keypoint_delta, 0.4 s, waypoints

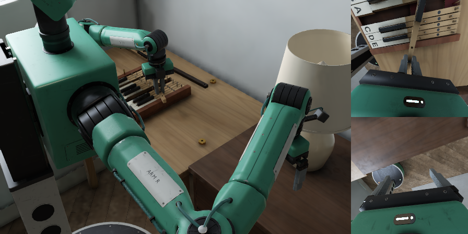R 217 766 762, 0 100 0, 49 0 -87, 110. L -112 936 1388, 0 100 -1, 95 0 33, 11. Base. Camera 1824, -3 61 79, 100 5 0

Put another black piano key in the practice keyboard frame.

R500500500500500500500500500 L504501567476500510519500493 B500500500
